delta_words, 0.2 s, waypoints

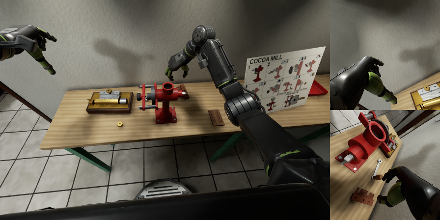R 66 432 521, 14 96 25, -98 16 -7, 46, tips 15 16 124, 24 77 125, 6 77 125, -10 41 66, -21 39 60. L -377 243 404, -5 89 46, 9 46 -88, 72, tips 15 13 123, 15 -106 124, 6 -43 74, -10 -40 66, -22 -39 59. Base. Head -5 54. Camera 585, 0 81 59, 100 0 0

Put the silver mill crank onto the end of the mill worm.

R left 52 down 35 near 6 tipnear 3 ccw 4 tipleft 9 open 1t500501500i500500500m500500500r500500500l500500500 L right 0 tipaway 0 open 1i500499500m500500499l500500500 B500500500 E500500
